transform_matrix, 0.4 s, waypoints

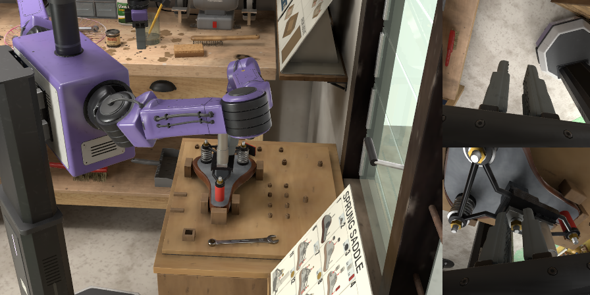R 373 -207 939, -24 0 -97, 1 -100 0, 19. L 412 347 1036, 0 0 -100, -42 -91 0, 21. Base. Camera -404 -1330 1793, 47 70 -53, 83 -56 1
right matrix: 0.970 0.008 -0.242 0.373 0.008 -1.000 0.002 -0.207 -0.242 -0.004 -0.970 0.939; gripper: 0.019
left matrix: 0.906 -0.423 -0.003 0.412 -0.423 -0.906 -0.002 0.347 -0.002 0.003 -1.000 1.036; gripper: 0.021
base: 0.000 0.000 0.000

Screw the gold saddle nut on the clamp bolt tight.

right matrix: 0.523 0.842 -0.130 0.368 0.817 -0.539 -0.204 -0.199 -0.242 0.000 -0.970 0.939
base: 0.000 0.000 0.001
